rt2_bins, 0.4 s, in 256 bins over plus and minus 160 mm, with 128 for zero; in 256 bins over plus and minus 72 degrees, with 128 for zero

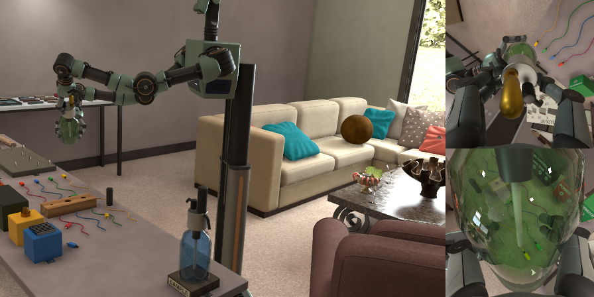R 676 -58 232, 16 67 -72, 99 -15 9, 66, tips 0 -43 144, 12 38 146, -12 42 146. L 678 7 371, -3 -58 -81, 57 66 -49, 46, tips 0 32 145, 12 -32 146, -12 -30 146. Base. Camera 637 1938 720, -32 -91 -26, -95 31 7

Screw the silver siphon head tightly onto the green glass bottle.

0 127 128 127 128 132 133 151 128 128 128 128 128 128 128 128 128 127 128 127 141 86 61 192 128 128 128 128 128 128 128 128 128 128 128 128
